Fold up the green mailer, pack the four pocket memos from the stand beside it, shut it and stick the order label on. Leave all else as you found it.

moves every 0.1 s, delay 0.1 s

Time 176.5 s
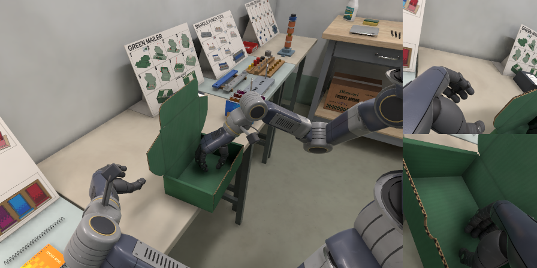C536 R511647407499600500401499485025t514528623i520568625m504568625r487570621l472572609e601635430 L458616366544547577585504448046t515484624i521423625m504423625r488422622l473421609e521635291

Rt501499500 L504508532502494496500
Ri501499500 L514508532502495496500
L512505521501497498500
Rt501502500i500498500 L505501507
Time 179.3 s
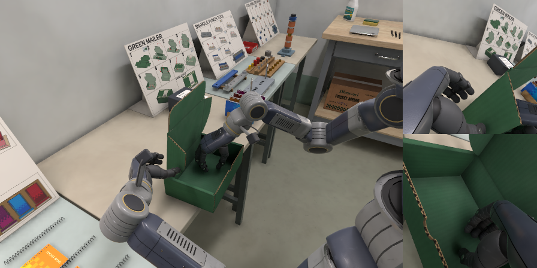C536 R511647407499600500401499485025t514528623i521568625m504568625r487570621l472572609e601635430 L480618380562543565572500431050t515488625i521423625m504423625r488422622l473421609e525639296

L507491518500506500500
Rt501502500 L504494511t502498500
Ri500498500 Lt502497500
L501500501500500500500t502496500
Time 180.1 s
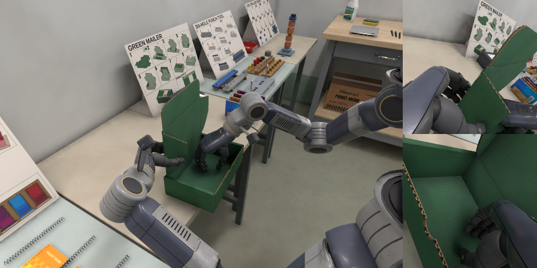C536 R511647407499600500401499484026t514527623i521568625m504568625r487570621l472572609e601635430 L482615385567543561568500426047t515487625i521424625m504425625r488424622l473423609e521635298

L502500504500488500500t500499500i500499500m500505500r500505500l500505500
L502500504500488500500m500505500r500505500l500505500
L501500504500488499500m500505500r500505500l500505500
L501500504500487500500m500505500r500505500l500505500
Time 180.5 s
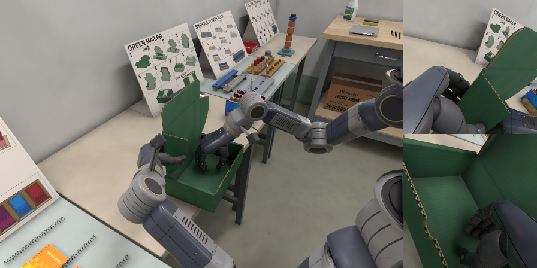C536 R511647407499600500401499485026t514527623i521568625m504568625r487570621l472572609e601635430 L482615387555542572579500439044t514487624i521425625m504431625r488431622l473430609e526639298

L501500504500487500500m500505500r500505500l500505500
L500500504500488500500m500505500r500506500l500505500
L500501504500488500500m500505500r500506500l500505500
L501501503500487500500m500505500r500506500l500505500
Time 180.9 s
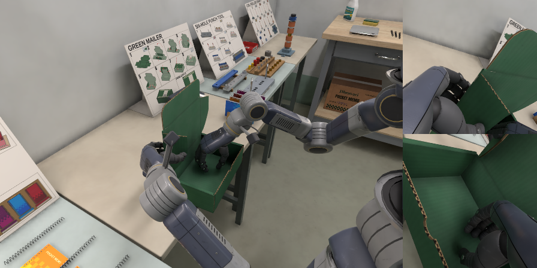C536 R511647407499600500401499485026t514527623i521568625m504568625r487570621l472572609e601635430 L481615388541542581589500455041t514487624i521424625m504437625r488438622l473436609e532643298

L501500503500487500500m500505500r500503500l500505500
L501500504500489500500m500506500r500500499l500505500
L501500503500493500500m500506500l500499500
Lm500503500l500499500
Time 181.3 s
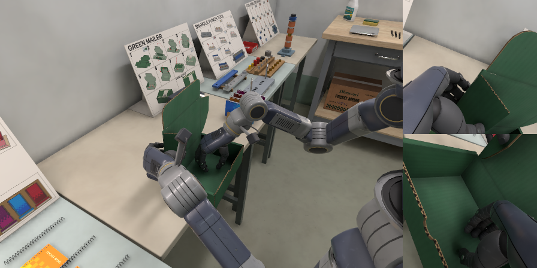C536 R511647407499600500401499485026t514527623i521568625m504568625r487570621l472572609e601635430 L481615389526542587596500471038t513487624i521424625m504443626r488440622l472441609e538645299

Lt502488499i500504500m500501499l501496500
L501501502t502486498i500505499m500501498
Lt502485498i500506499m500504498l501500500
Li500506499m500508497l500501500
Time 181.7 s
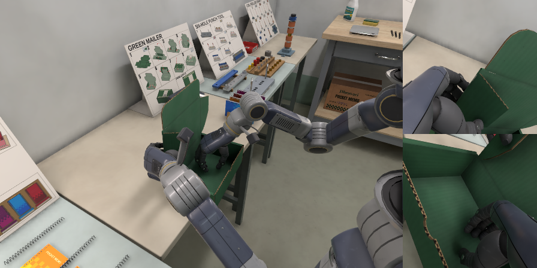C536 R511647407499600500401499484026t514527623i521568625m504568625r487570621l472572609e601635430 L481615390525542587596500472029t514479624i521428625m504443626r488440621l473438609e538646299

Lm500509497r500501500
Lt500492499i500504500m501509497l500501500
Lt500491499i500504500m501509497
Lt500489498i500504499r500501500
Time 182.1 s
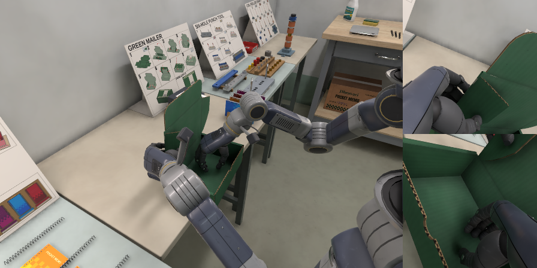C536 R511647407499600500401499484026t514527623i521568625m504568625r487570621l472572609e601635430 L481615390525542587596500472018t515474623i521434624m504447625r488440621l473439609e538646299

Lt500489498i500505499m500509497l500501500
L501500500t500489497i500505499m501510496r500501500
Lt501490498i500505500m501511496r500501500
Lt501488497i500504499m501512495r500502500l500501500
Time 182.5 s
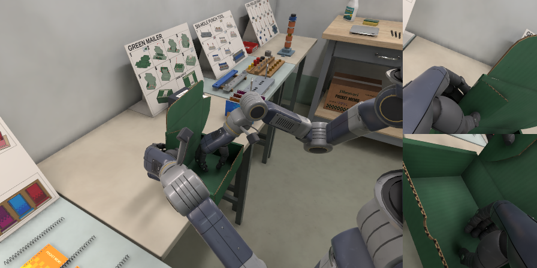C536 R511647407499600500401499484026t514527623i521568625m504568625r487570621l472572609e601635430 L481615390525542587596500472009t514469623i521440623m505449625r488441621l473440609e538646299

Lt501486496i500504499m500513494
Lt501485496i500504499m501514494r500502499l500501500
Lt501484495i500504499m500514493r500502499l500501500
Lt501482494i500504499m500515492l500501500
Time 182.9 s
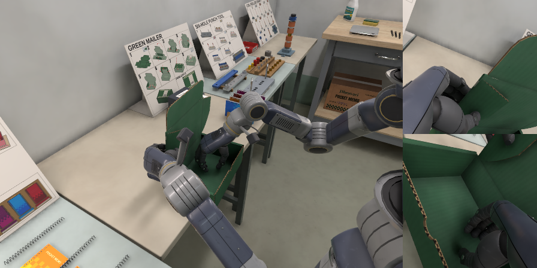C536 R511647407499600500401499484026t514527623i521568625m504568625r487570621l472572609e601635430 L481615390525542587596501472006t514468623i521445622m503449627r488444621l473441609e538646299

Lt503480493i500504499m504516491l500502500
Lt503479493
Lt502478492i499503499m501515491r500502499l500502499
L501501500500503499500t501489497i500501500m502508496r500501500l500501500
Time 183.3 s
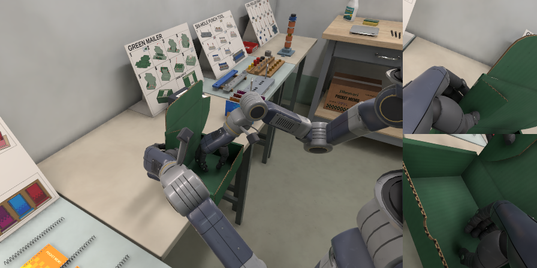C536 R511647407499600500401499484026t514527623i521568625m504568625r487570621l472572609e601635430 L481615390525542587596501472003t514467623i521448622m503449627r488444620l472442610e538646299

L502501499499508499500t500501500i500499500m501500500r500499500l500499500
L502501499499510499500t500502500i501498500m500499500r500498500l500498500
L501501499500511499500t500503500i500496500m500498500r500497500l500498500
L500501498500511500500t500503499i500496500m500497499r500496500l500495500
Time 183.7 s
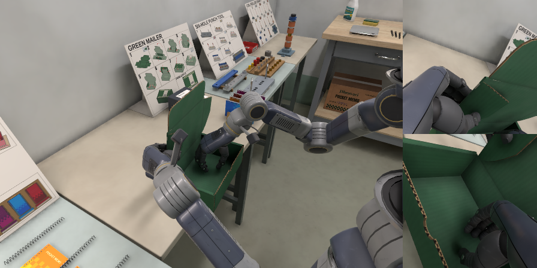C536 R511647407499600500401499484026t514527623i521568625m504568625r487570621l472572609e601635430 L482615389535543583592500461009t514470624i521447622m504446628r488443620l473441609e535644298

L500500498500511500500t500508500i500488502m500492500r500491501l500489500
L500500498500512500500t501517500i500480503m500474497r500484501l500483500
L500500497500512500500t502518500i500479503m501475496r500487501l500488500
L500499497500511500500t502516499i500488501m500484496r500489500l500490500
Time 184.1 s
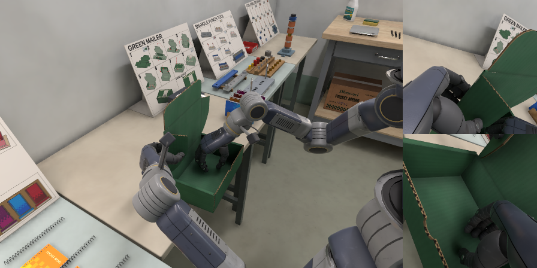C536 R511647407499600500401499484025t514527623i521568625m504568625r487570621l472572609e601635430 L482615388550542576584500445039t514483624i521430625m504428627r488430621l473427610e530642298

L499499497500511500500i500497500m500499499
L496501492500508500500t501503500m499504501
L493503483500505500500t500495501e494496492
R502504500 L489506473t499493501m500502501e497498488
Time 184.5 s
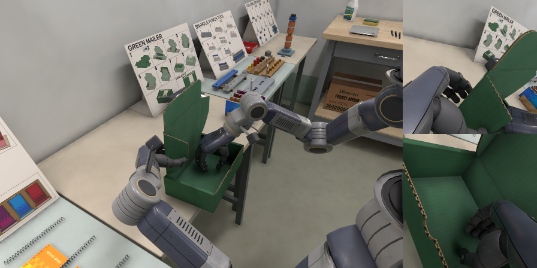C536 R511647407499600500401499484025t514527623i521568625m504568625r487570621l472572609e601635430 L481615384560542568575500434057t516494623i521423625m504421625r488422621l473420610e525638298

R502496500 L485507467t499492500
R500492498501504502500i500498500 L489504471498499502500t500494500
R496492495501509507500t500495502i500502501m500501501 L497498481494497506500
R494495493501512511500 L503494489490495510500
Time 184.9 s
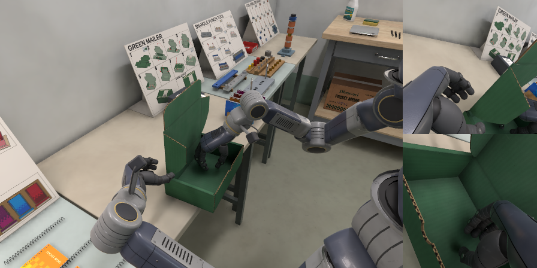C536 R510645406497600501401497489023t515529623i521566625m504568625r487570621l472572609e600635430 L476618372559545567575500434048t515485624i521423625m504423625r488422621l473420610e525638293

R493497493502513512500t500496501 L505493492488495512500
R492499493502514512500 L506494493487495512500
R493500495501512510500 L504495494490495510500
R497499497
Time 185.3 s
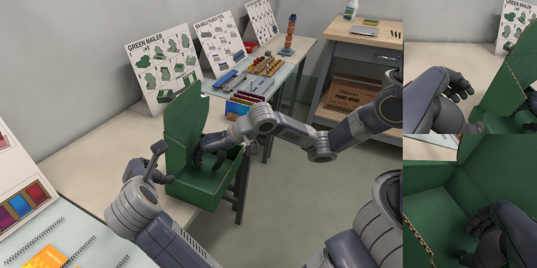C536 R506644404481598505402480508030t515524624i521569626m504569626r487570621l472572609e603640423 L477616368544565562580503440047t515484624i521423625m504423625r488422621l473420610e524637290

L501499500499500501500
hold
hold
R498499498501504504500 L503497498496498504500
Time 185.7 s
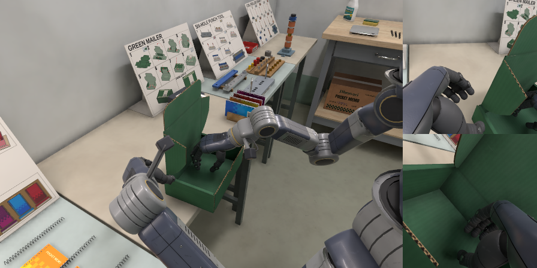C536 R505644403478597506403478511030t515524624i521569626m504569626r487570621l472572609e603641422 L477616368542568561581503441047t515484624i521423625m504423625r488422621l473420610e523637290

R495499496501509508500 L505495495493497507500
R494499495501510509500 L506495494492497508500
R493499495502511509500 L505496495491496509500
R491499495502512510500 L505495495489495511500
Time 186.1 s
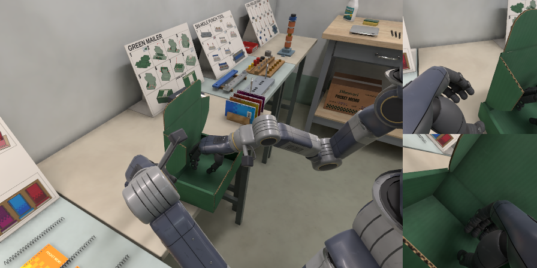C536 R502643402469595511408468522030t515524624i521569626m504569626r487570621l472572609e604643418 L478614366532577555583506444047t515484624i521423625m504423625r488422621l473420610e522636289

R490499494502513512500 L506494494488495511500
R489500496501512511500 L506494493488495512500
R487499499501509508500 L505495493488495512500
R483499506501505504500 L505495494487495512500
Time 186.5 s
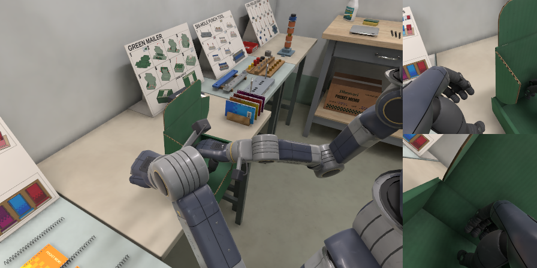C536 R497643401458589520420454537030t515524624i521569626m504569626r487570621l472572609e603645412 L479613363513590542585512449047t515484624i521423625m504423625r488422621l473420610e519633288

R480500511 L506495495487494512500
R479500513 L506495495488494512500
R480499513 L506495494488495512500
R480499513500500501500e485489510 L506495493487495512500e488487499
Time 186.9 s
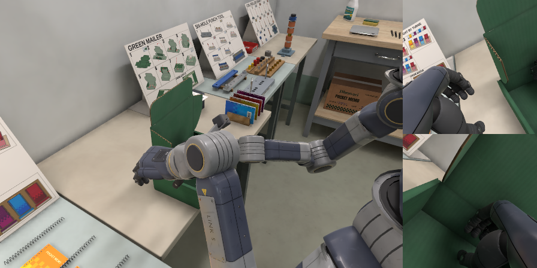C536 R487643405457588522422452539029t515524624i521569626m504569625r487570621l472572609e597642414 L480611359492597525587519454047t515484624i521423625m504423625r488422621l473420610e516630289

R480499512m500501500 L505496494488495511500
R480499513 L503497497493497507500
R481499512
R488499507
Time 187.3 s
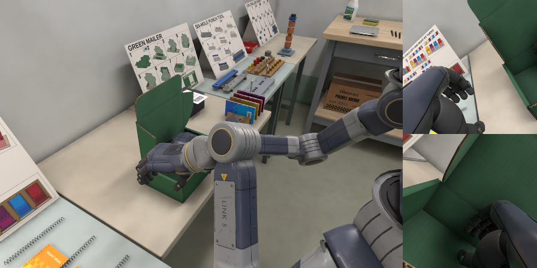C536 R478643411457587522422451539029t515524624i521569626m504569625r487570621l472572609e591638418 L481610357478597511587524456047t515484624i521423625m504423625r488422621l473420610e511625289

L501500500500500500500
hold
hold
hold
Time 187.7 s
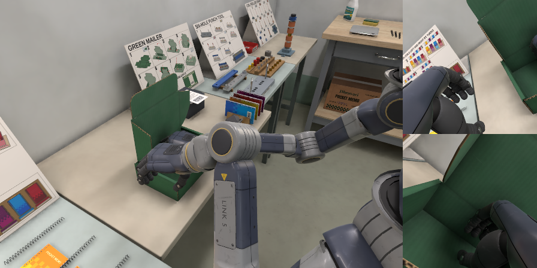C536 R476643412456587522422451539030t515524624i521569626m504569625r487570621l472572609e589636418 L481610357478597511587524456047t515484624i521423625m504423625r488422621l473420610e511625289

hold
L502499500
R502499500
hold
L502499499
hold
